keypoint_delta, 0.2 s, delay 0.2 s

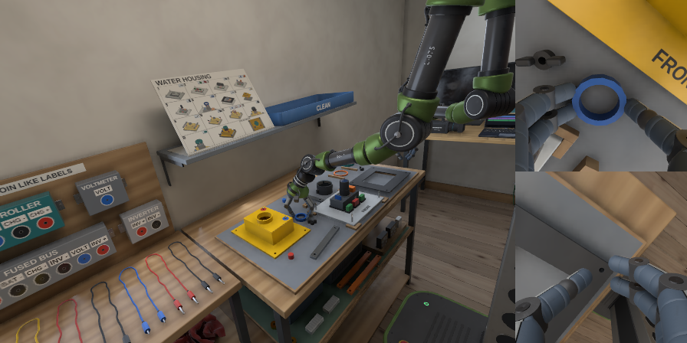R 691 480 1196, 0 100 0, 99 0 -14, 16, tips 0 -17 145, 12 16 147, -12 16 147. L 96 555 899, 0 100 -1, -95 0 32, 45, tips 0 31 145, 12 -32 147, -12 -31 147. Base. Camera 586, -5 35 94, 99 16 0

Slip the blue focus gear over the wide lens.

R500500500495500501504500499t500500500i500501500m500500500 L509476501515501497484501505t500487496i500510498m500510498 B500500500
